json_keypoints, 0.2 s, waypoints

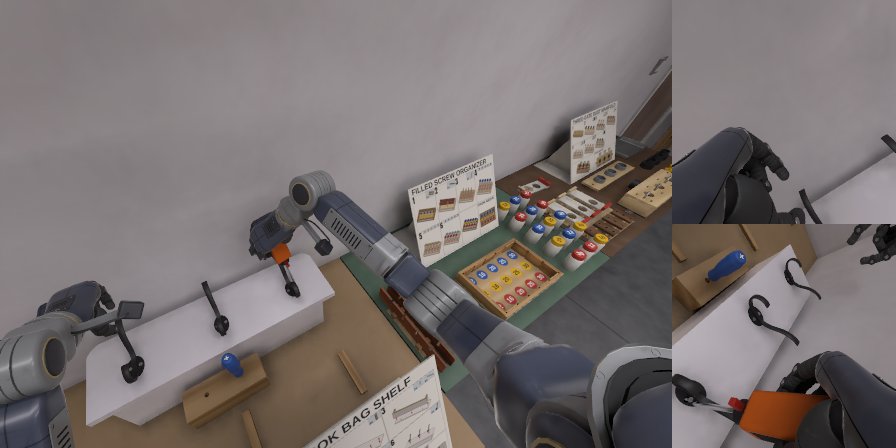R 590 39 1161, 47 -4 -88, -26 95 -18, 35, tips 3 21 123, 22 70 125, 5 72 125, -12 64 121, -27 67 109. L 439 340 1215, 24 9 -97, -91 -33 -25, 18, tips 15 -23 125, 15 -70 125, 6 -43 74, -10 -40 66, -21 -40 59. Base. Camera 114 -15 1708, 69 -14 -71, -20 -98 0
{"right": {"points": [533.7, 43.7, 1267.5, 597.1, 13.1, 1166.4, 582.5, 65.6, 1156.6], "thumb": [2.5, 20.7, 123.1], "index": [22.0, 69.8, 124.9], "middle": [5.2, 72.2, 124.8], "ring": [-11.9, 64.3, 121.0], "little": [-27.0, 67.2, 109.0]}, "left": {"points": [410.4, 328.9, 1331.5, 421.2, 333.7, 1210.5, 456.2, 346.5, 1220.3], "thumb": [15.2, -23.1, 124.6], "index": [15.3, -70.1, 125.3], "middle": [6.1, -43.0, 73.6], "ring": [-10.2, -39.9, 65.6], "little": [-21.3, -39.5, 59.3]}, "base": [0.0, 0.0, 0.000]}

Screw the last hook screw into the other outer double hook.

{"right": {"points": [532.5, 45.4, 1261.4, 593.8, 22.0, 1159.0, 583.3, 60.0, 1151.9], "thumb": [13.1, 57.6, 112.1], "index": [20.3, 46.6, 116.9], "middle": [4.3, 59.2, 120.7], "ring": [-12.6, 63.1, 120.6], "little": [-27.0, 67.3, 109.0]}, "left": {"points": [409.9, 328.9, 1331.4, 420.9, 333.8, 1210.5, 456.2, 346.5, 1220.4], "thumb": [15.4, -22.7, 124.1], "index": [14.8, -70.7, 125.0], "middle": [6.1, -43.2, 73.9], "ring": [-10.2, -39.8, 65.6], "little": [-20.9, -39.6, 59.3]}, "base": [0.1, -0.2, 0.000]}
